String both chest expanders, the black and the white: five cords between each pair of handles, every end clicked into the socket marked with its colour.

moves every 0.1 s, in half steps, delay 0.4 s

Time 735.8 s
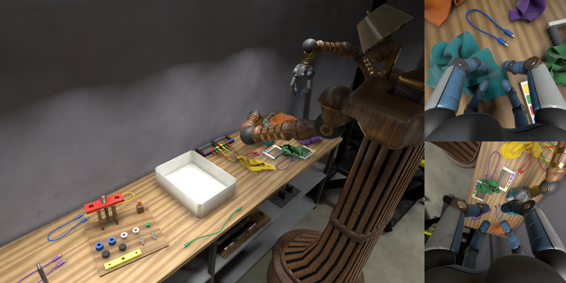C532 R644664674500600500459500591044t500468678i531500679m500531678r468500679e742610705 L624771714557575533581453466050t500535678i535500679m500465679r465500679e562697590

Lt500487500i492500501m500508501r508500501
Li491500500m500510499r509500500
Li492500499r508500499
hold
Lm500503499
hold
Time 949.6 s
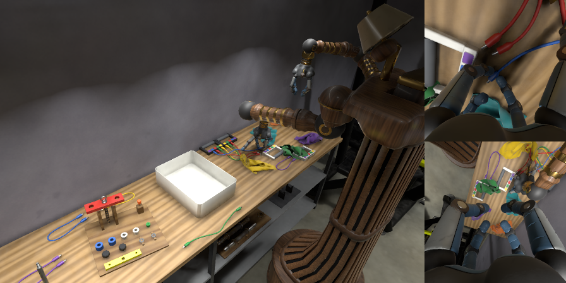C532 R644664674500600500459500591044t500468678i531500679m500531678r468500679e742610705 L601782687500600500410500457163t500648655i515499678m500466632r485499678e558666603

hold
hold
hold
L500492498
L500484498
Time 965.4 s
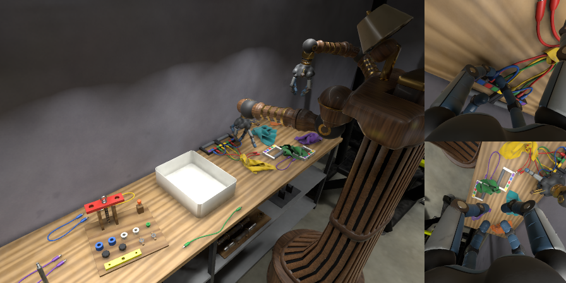C532 R644664673500600500459500591044t500468678i531500679m500531678r468500679e742610705 L562773698487599491565502424163t500648655i513501677m500466632r486499677e560665606

L493498507500534502500
L493500507500534502500e507500507
L493500505500534502500e505498505
L493498507500534500500e505502503
L493498505500534500500e502504502
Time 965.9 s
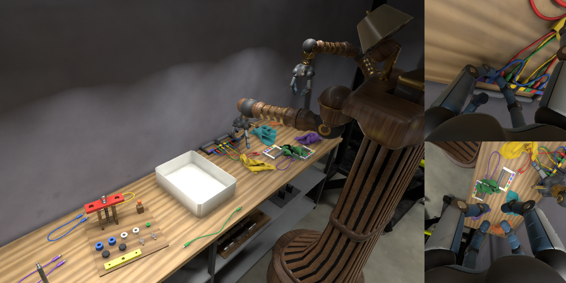C532 R644664674500600500459500591044t500468678i531500679m500531678r468500679e742610705 L561773701484599496537502407163t500648655i513501677m500466632r486499677e560664607

L493498507500534502500
L493498507500534502500
L493498505500534502500
L493498505500534502500
L495500507500534502500
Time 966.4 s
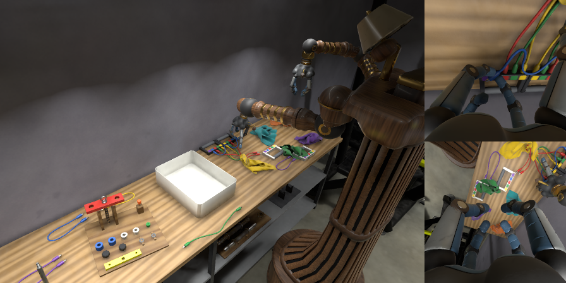C532 R644664674500600500459500591044t500468678i531500679m500531678r468500679e742610705 L558773704482598501504502400163t500648655i513501677m500466632r486499677e560663606

L495500507500534502500e505502503
L493500505502532500500
L494504503502522500500
L498512500500510500500
L502508498
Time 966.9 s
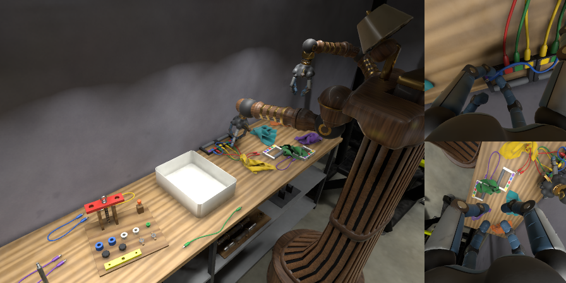C532 R644664674500600500459500591044t500468678i531500679m500531678r468500679e742610705 L557773706482598507470501405163t500648655i513501677m500466632r486499677e559663605

hold
hold
hold
hold
L500498498
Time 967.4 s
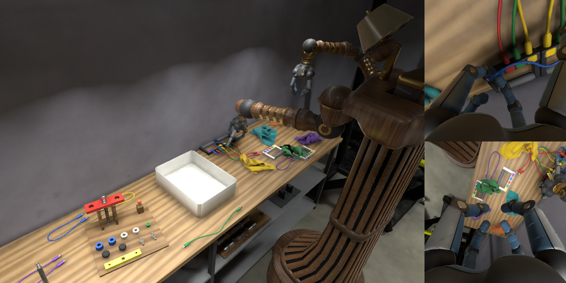C532 R644664674500600500459500591044t500468678i531500679m500531678r468500679e742610705 L556775707483598510457501410163t500648655i513501677m500466632r486499677e558664605

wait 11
L500500498
L500504500500500502500
L502504498503500504500
L502506498
L502508498502500502500
L501510496503500504500
hold
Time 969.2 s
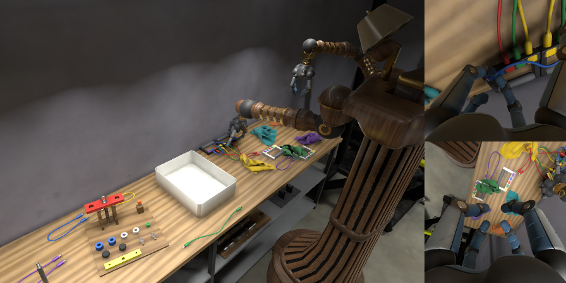C532 R644664674500600500459500591044t500468678i531500679m500531678r468500679e742610705 L555776708483598510457501410163t500648655i513501677m500466632r486500677e559665605

L500512498
hold
hold
Li504500500r508499499
Li507500500
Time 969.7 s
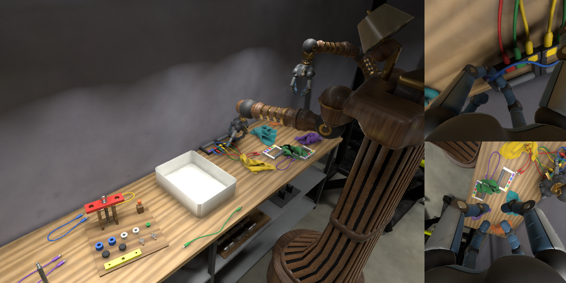C532 R644664673500600500459500591044t500468678i531500679m500531678r468500679e742610706 L556776708480597512457502410163t500648655i513502676m500466632r486500677e558664604

Li508500500
Li506500500r508499499
L505508493i500499500r508499499
Li493499500
Lr505500499
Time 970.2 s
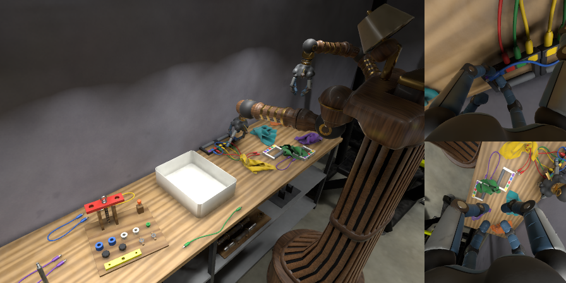C532 R644664674500600500459500591044t500468678i531500679m500531678r468500679e742610706 L555776708479597512457502410163t500648655i518502676m500466632r487500678e559665605

Li492500500r503501498
Li491500498r500501498
Li488500496r496501500
Li486500493r496501500
Li489500493r499500499
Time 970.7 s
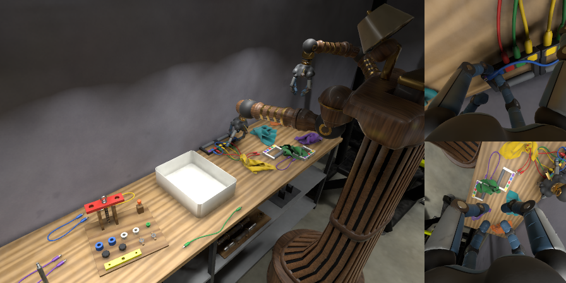C532 R644664673500600500459500591044t500468678i531500679m500531678r468500679e742610706 L555776708479597512457502410163t500648655i519502678m500466632r489500680e558664605

Li494500495r502500499
Li498499497r505499499
L497500496i500498498r508499499
L499494496i500498498r508499499
L499488496i498498497r508499499
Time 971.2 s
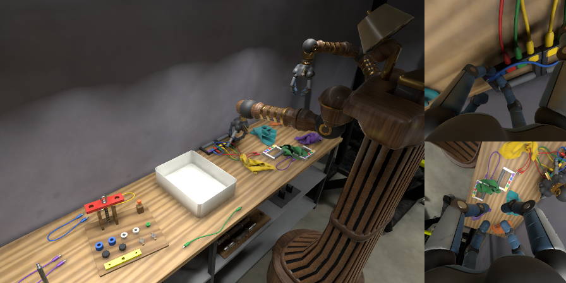C532 R645664674500600500459500591044t500468678i531500679m500531678r468500679e742610705 L556776708479597512457502410163t500648655i514503677m500466632r484501679e559665605

L501482496i496499496r509500497
Li493500496r509501496e505492509
Li490502496r505502496
L500498498i491503498r500503498
Li492503499r496503500
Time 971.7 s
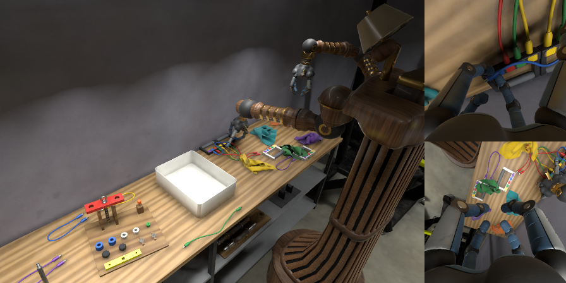C532 R644664674500600500459500591044t500468678i531500679m500531678r468500679e742610705 L556775708480597512457502410163t500648655i518501676m500466632r487499680e558664604

Li492501499r497502499
Li490496497r511499495
Li484496490r518498491
Li486497490
Lr517501491
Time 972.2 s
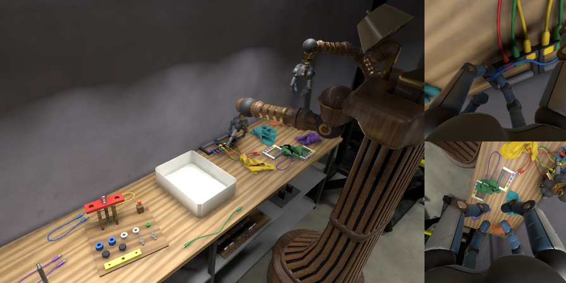C532 R644664674500600500459500591044t500468678i531500679m500531678r468500679e742610705 L556774708480597512457502410163t500648655i514504676m500466632r484501681e558662604

Li487500491
Li488500492r518501490
hold
hold
hold
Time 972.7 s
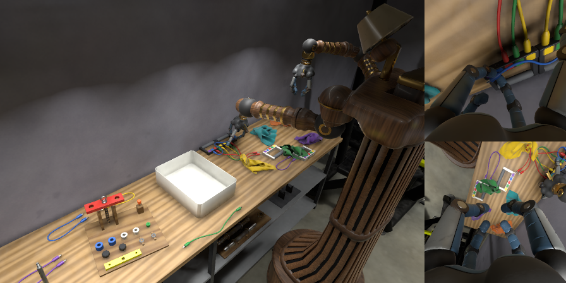C532 R644664674500600500459500591044t500468678i531500679m500531678r468500679e742610705 L556774708480597512457502410163t500648655i510501675m500466632r482500682e558662604

hold
L503498495500492500500
L505498491500480500500
L506498489502472498500
L508498489502466498500
L508498487500464498500
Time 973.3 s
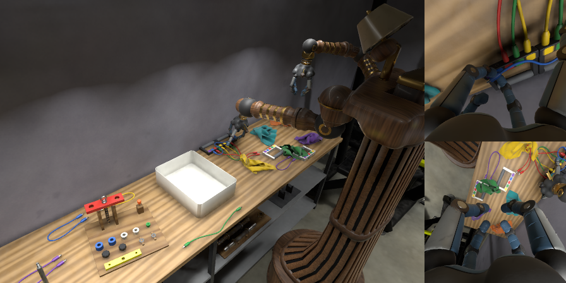C532 R644664674500600500459500591044t500468678i531500679m500531678r468500679e742610705 L556774708480597512457502410163t500648655i510502675m500466632r482500681e558662604

L508498487500462498500
L508498489499462496500e516506512
L508498489499464496500e516504514
L506496487500464498500
L508498487500464498500
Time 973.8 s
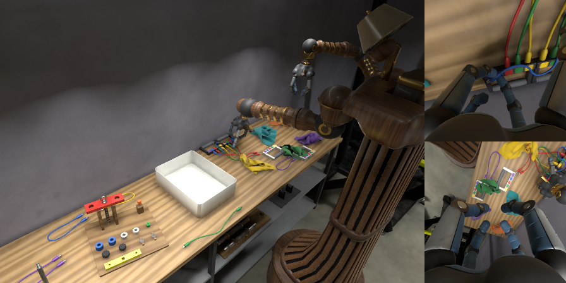C532 R644664674500600500459500591044t500468678i531500679m500531678r468500679e742610705 L557774705479598506483503401163t500648655i510502675m500466632r482500681e559663605

L508498487502464498500
L508498487500464498500
L508498487499464496500e514508512
L508498487501464496500
L506498487502462498500
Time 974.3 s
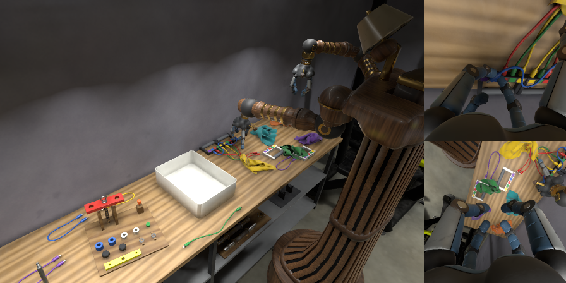C532 R644664674500600500459500591044t500468678i531500679m500531678r468500679e742610705 L560774702481598499520503402163t500648655i510502675m500466632r482500681e561664607

L508498487500462498500
L508498487499464496500
L506502487499466496500e509510505
L504514489500474498500e513512508
L505524493500484500500
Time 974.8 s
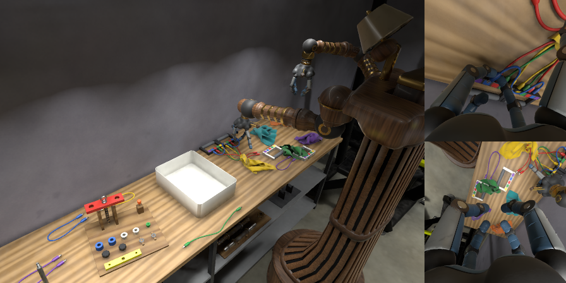C532 R644664674500600500459500591044t500468678i531500679m500531678r468500679e742610705 L562774699485599493557502418163t500648655i510502675m500466632r482500681e561666607

L503528495500492500500
L499522496
L499512496502500500500
hold
hold
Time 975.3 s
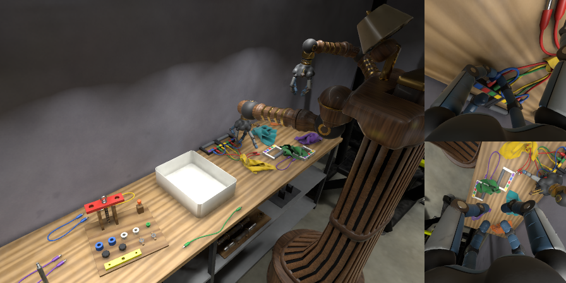C532 R644664674500600500459500591044t500468678i531500679m500531678r468500679e742610705 L564777697489599489575501434163t500648655i510502675m500466632r482500681e562668607

hold
hold
hold
hold
L500498502495498507500
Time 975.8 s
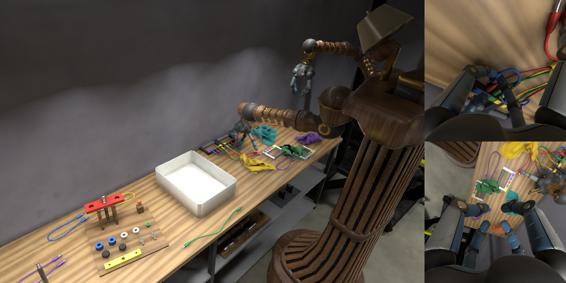C532 R644664674500600500459500591044t500468678i531500679m500531678r468500679e742610705 L564780697490599490576501434163t500648655i510502675m500466632r482500681e563670607

L499500506488498512500
L501504510480496517500
L502504512477496522500
L505502509481496521500
L505500503486498516500
L500500502492498511500
L500498500493498509500
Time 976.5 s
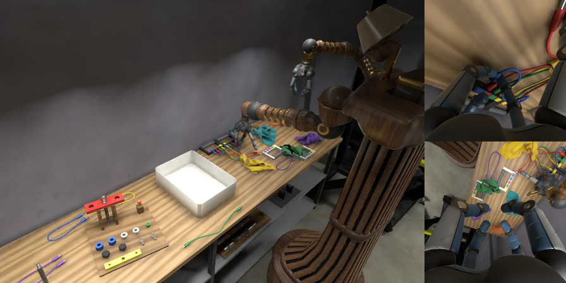C532 R644664673500600500459500591044t500468678i531500679m500531678r468500679e742610705 L563781698483597480577501436163t500648655i510502675m500466632r482500681e573672615

L503498493
hold
Le514506502
L500496488500502502500
L502494490
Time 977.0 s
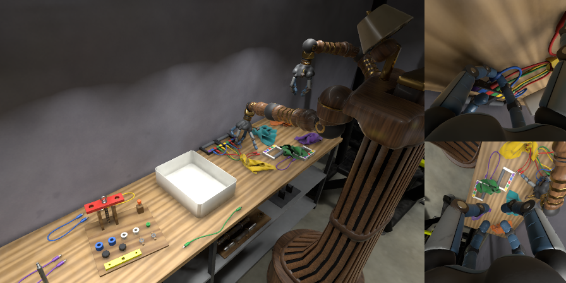C532 R644664673500600500459500591044t500468678i531500679m500531678r468500679e742610705 L563782701472590467578502438163t500648655i510502675m500466632r482500681e606680629

hold
hold
hold
hold
hold
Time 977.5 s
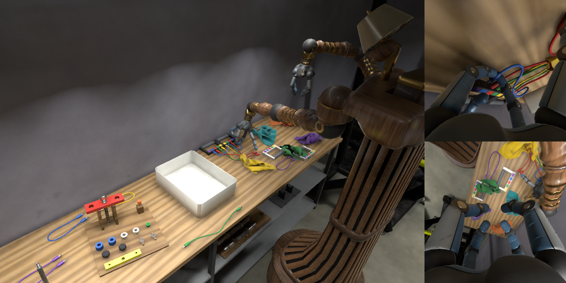C532 R644664674500600500459500591044t500468678i531500679m500531678r468500679e742610705 L563782701470590467578503437163t500648655i510502675m500466632r482500681e607680629

hold
hold
hold
hold
L501496490504498497500
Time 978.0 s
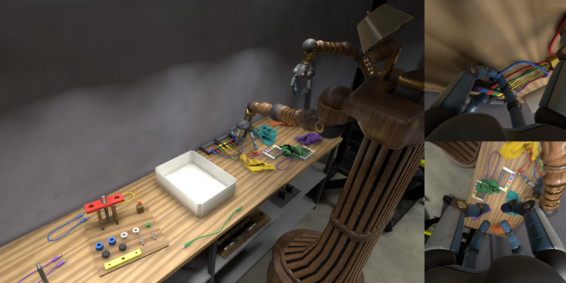C532 R644664674500600500459500591044t500468678i531500679m500531678r468500679e742610705 L563782701470590467578503437163t500648655i510502675m500466632r482500681e607680629

L500494486507496495500
L495490482513496492500
L491490483517496489500
L493494491511498490500
L496496499
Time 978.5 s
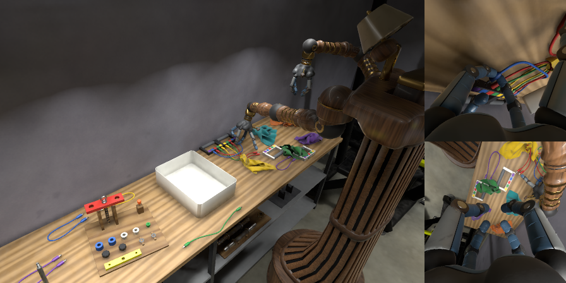C532 R645664674500600500459500591044t500468678i531500679m500531678r468500679e742610705 L563782701471590467578503438163t500648655i510502675m500466632r482500681e605680628

L500498500502498498500
hold
hold
hold
hold
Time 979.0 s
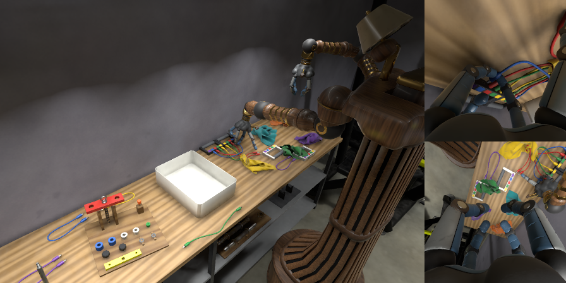C532 R644664673500600500459500591044t500468678i531500679m500531678r468500679e742610705 L561781700477594475580504440163t500648655i510502675m500466632r482500681e582673621

L499496496
hold
hold
hold
hold
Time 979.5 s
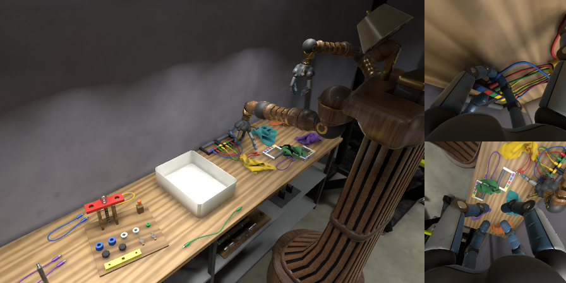C532 R644664674500600500459500591044t500468678i531500679m500531678r468500679e742610705 L561781700477594476580504441163t500648655i510502675m500466632r482500681e582673620

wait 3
L501496494
hold
hold
L504494489
L510488482
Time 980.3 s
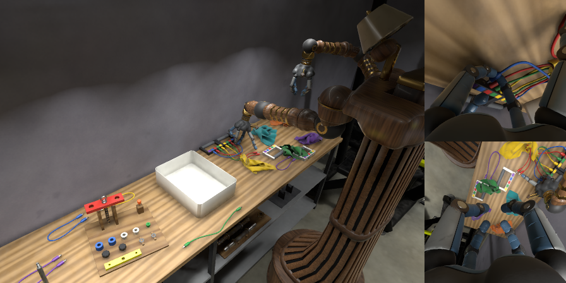C532 R644664674500600500459500591044t500468678i531500679m500531678r468500679e742610705 L561781700477594476580504441163t500648655i510502675m500466632r482500681e582673620

L508488483
L504490487
L505494493
hold
hold
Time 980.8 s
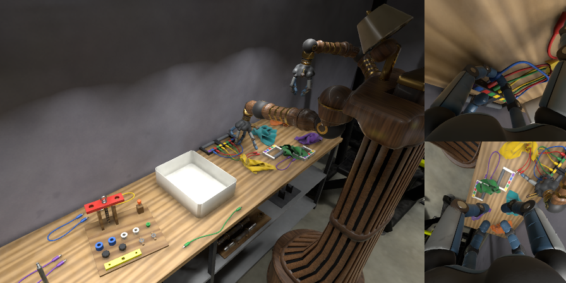C532 R644664674500600500459500591044t500468678i531500679m500531678r468500679e742610705 L562780698477594476580504441163t500648655i510502675m500466632r482500681e578672619

hold
L499498496
R497498494 L495498493500498500500 B500500498
R493498493500498500500 L492498489 B500500496
R489498492 L488498486500498500500 B500500494
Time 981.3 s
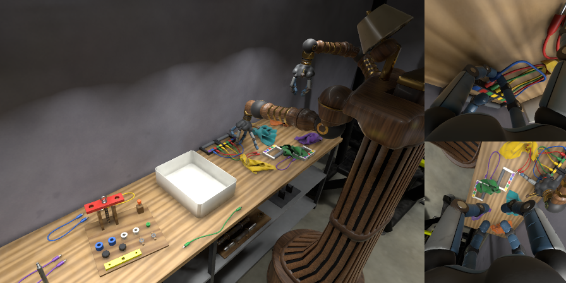C532 R644664674500600500459500591044t500468678i531500679m500531678r468500679e742610705 L563779697477594476580504441163t500648655i510502675m500466632r482500681e577671618

R484498490500496500500 L483496480500496500500 B500500492
R480498489 L478496477502496500500 B500500490
R478500487500496500500 L474498474502494500500 B500500488
R473498484502494500500 L469498468500494500500 B500500486
R471498484502492500500 L464498465498494500500e479498483 B500500484
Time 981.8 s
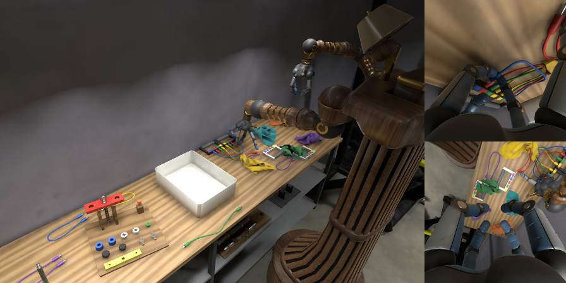C532 R644664674500600500459500591044t500468678i531500679m500531678r468500679e742610705 L563779697477594475581504441163t500648655i510502675m500466632r482500681e576671618

R469498482500492500500 L462498463500492500500e475496481 B500500482
R467498483500492500500 L460498461500492500500e473500480 B500500480
R465498481500492502500 L457498458500492500500e468502474 B500500479
R463498479500492502500 L457498456500492498500e466502473 B500500479
R461500480500492500500 L455496454500490498500e465500471 B500500478
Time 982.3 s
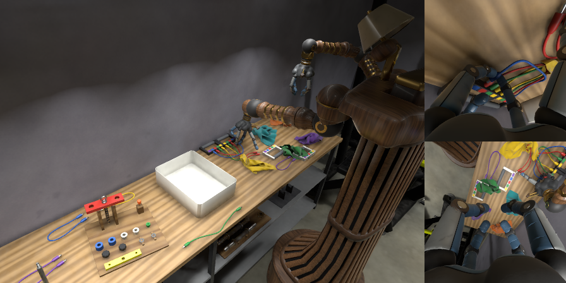C532 R644664673501600500459500591044t500468678i531500679m500531678r468500679e742609703 L563779697477594476581504441163t500648655i510502675m500466632r482500681e570670618

R461500480500490500500 L453496454500490500500 B500500477
R461498480500490502500 L453498454498490500500 B500500477
R461498480500490502500 L453500454498490500500 B500500477
R463498479500492500500e455498499 L455498454500490500500e467498470 B500500477
R463498479500492500500 L455498456500492500500e467494468 B500500477
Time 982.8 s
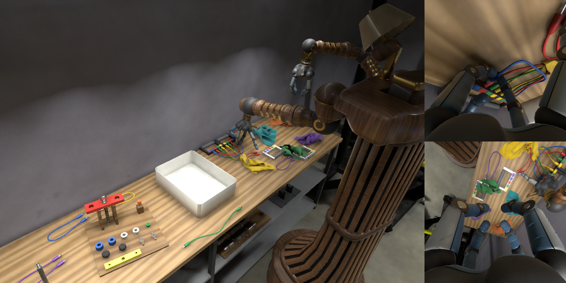C532 R644664673501600500459500591044t500468678i531500679m500531678r468500679e743609700 L563779697478594476581504441163t500648655i510502675m500466632r482500681e564668619

R465498479500492502500 L455496458500492500500e469498470 B500500478
R467500483500492502500 L459498457498492500500e474502472 B500500480
R469498484500492500500 L462496461498492500500e478502477 B500500481
R471498484500492500500 L464498465500492500500e478502477 B500500482
R474498486500494502500 L467498468500492500500e481502479 B500500484
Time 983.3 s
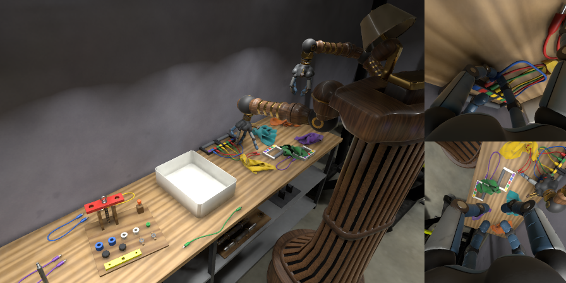C532 R644664673500600500459500591044t500468678i531500679m500531678r468500679e744608695 L563779697477594476581504441163t500648655i510502675m500466632r482500681e559666622

R478500487500494502500 L472498472500494500500e483502482 B500500485
R482498488502494500500 L476496475500496500500 B500500487
R486498490 L483498480498496500500 B500500490
R489498492500498500500 L485498484 B500500492
R493500495 L490498487500498500500 B500500494
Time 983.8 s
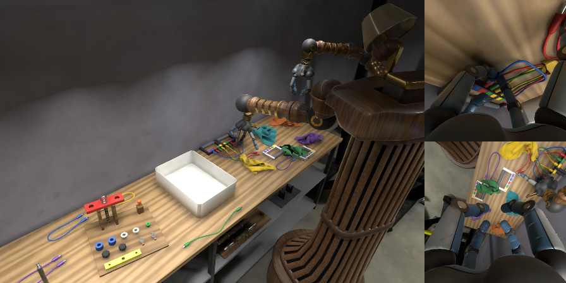C532 R644664673500600500459500591044t500468678i531500679m500531678r468500679e745609692 L563779697478594476581504441163t500648655i510502675m500466632r482500681e555665623

R497500496500498502500 L495498491 B500500496
hold
R504498497
hold
hold
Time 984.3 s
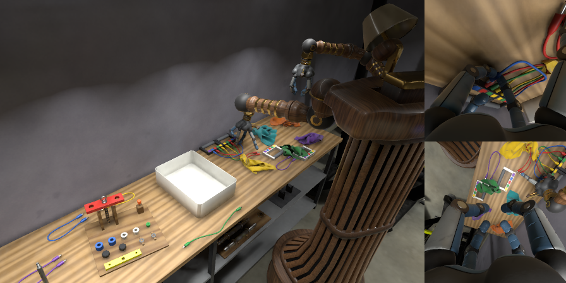C532 R644664674500600500459500591044t500468678i531500679m500531678r468500679e745609690 L563779697477594476581504441163t500648655i510502675m500466632r482500681e554665624

L501500504498502500500
L499504510496504501500
L498508512494506501500
L498506514494506501500
L496502511
L497500507500502502500
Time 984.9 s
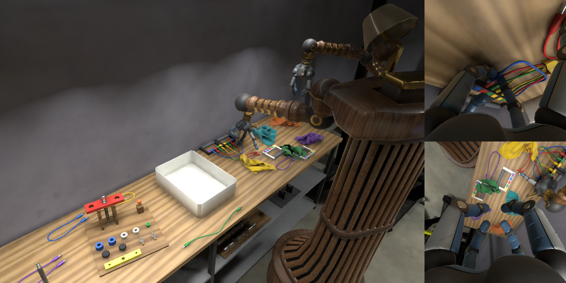C532 R644664673500600500459500591044t500468678i531500679m500531678r468500679e746609690 L563780697477594475580504440163t500648655i510502675m500466632r482500681e554665625

hold
L502498500
hold
hold
L502498498
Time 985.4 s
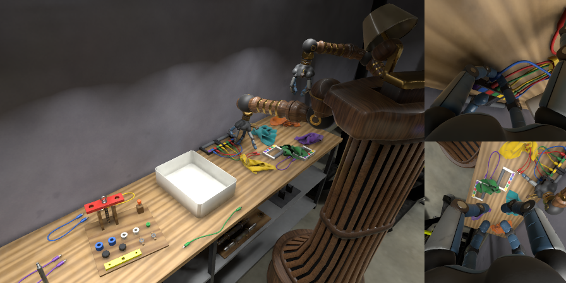C532 R644664674500600500459500591044t500468678i531500679m500531678r468500679e746609690 L561782701476593472578501437163t500648655i510502675m500466632r482500681e559667629

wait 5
L504496501
hold
L504498499
hold
hold
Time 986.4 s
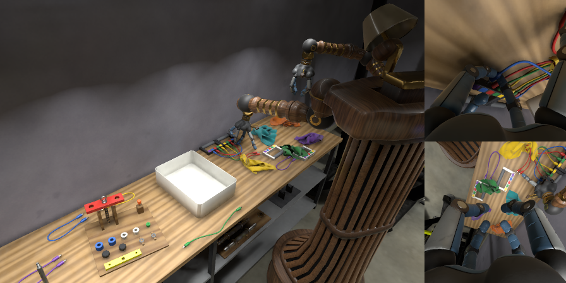C532 R644664673500600500459500591044t500468678i531500679m500531678r468500679e746609690 L561782701476593473578502437163t500648655i510502675m500466632r482500681e559667629

L502496498500498500500
L502496498502498502500
L502498498
hold
hold
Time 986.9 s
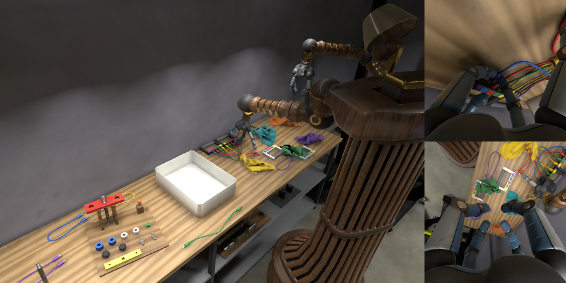C532 R644664673500600500459500591044t500468678i531500679m500531678r468500679e746609690 L562782701476593473578502437163t500648655i510502675m500466632r482500681e560668629

hold
L502498500
L500498500
L500498502
L498498502
hold
L500496500
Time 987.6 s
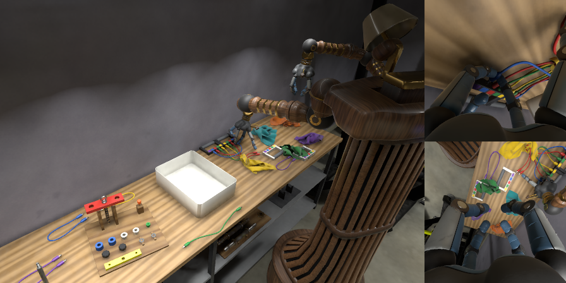C532 R644664673500600500459500591044t500468678i531500679m500531678r468500679e746609690 L561782701475593473578503438163t500648655i510502675m500466632r482500681e559668629

L500496502500500500500
hold
hold
hold
hold
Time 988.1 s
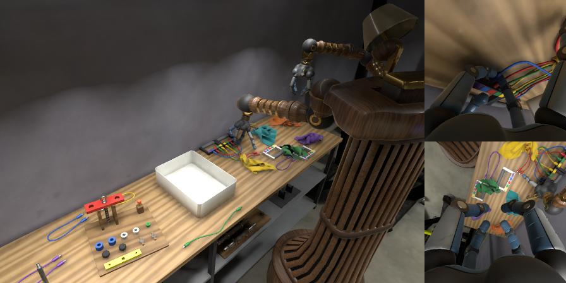C532 R644664673500600500459500591044t500468678i531500679m500531678r468500679e746609690 L560782702475593473578503438163t500648655i510502675m500466632r482500681e560668629

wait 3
L496498501
L492498503
L495498505
L497496505
hold
hold
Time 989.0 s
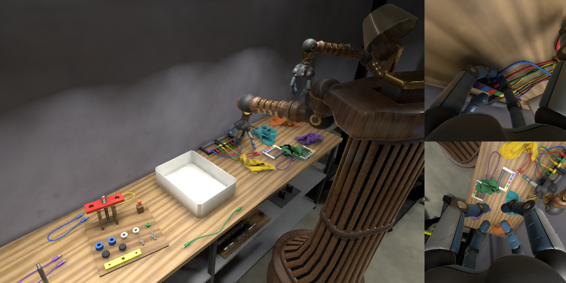C532 R644664673500600500459500591044t500468678i531500679m500531678r468500679e746609690 L560782702475593473578503438163t500648655i510502674m500466632r482501681e560668629

hold
hold
hold
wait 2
L498496500
L496496503500502500500
